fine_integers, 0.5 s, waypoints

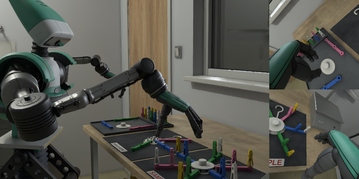R 524 -285 187, 0 0 -100, 100 0 0, 96, tips 15 -12 123, 21 106 124, 4 106 125, -13 107 122, -28 104 102. L 274 494 189, 0 0 -100, -95 -31 0, 26, tips 15 -26 124, 23 -67 125, 6 -67 125, -10 -41 66, -21 -39 59. Base. Camera 424 -1218 441, -3 99 -13, 100 3 -2
52369,-28513,18661,-22183,-22210,17,9600,1494,-1204,12306,2111,10564,12424,394,10632,12533,-1255,10668,12163,-2815,10435,10223,27429,49387,18851,-25416,18433,-51,2576,1500,-2603,12446,2336,-6675,12547,607,-6685,12510,-989,-4051,6587,-2149,-3938,5921,0,0,0

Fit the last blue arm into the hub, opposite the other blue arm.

52397,-28492,18674,-22203,-22220,-17,9600,1492,-1200,12307,2112,10562,12425,393,10631,12533,-1256,10666,12164,-2816,10434,10224,27458,49408,18827,-25419,18437,-42,2558,1458,-2651,12407,2358,-6688,12526,605,-6701,12519,-995,-4065,6580,-2155,-3941,5970,3366,-2262,1659
